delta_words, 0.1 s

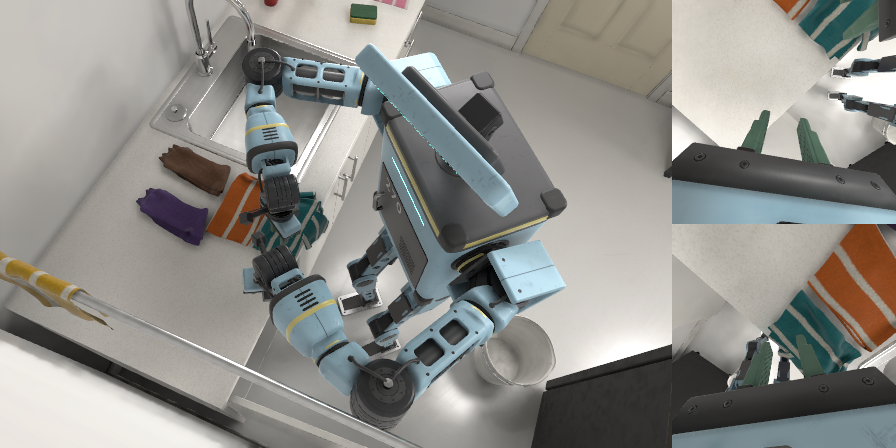R -61 1150 513, -5 100 -4, -57 1 82, 34. L -86 1097 351, -17 98 11, 98 15 16, 39. Base. Camera 2173, 7 90 43, 100 -7 0

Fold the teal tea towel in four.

R right 2 down 7 near 1 tipaway 1 cw 8 tipright 1 L right 0 B500500500
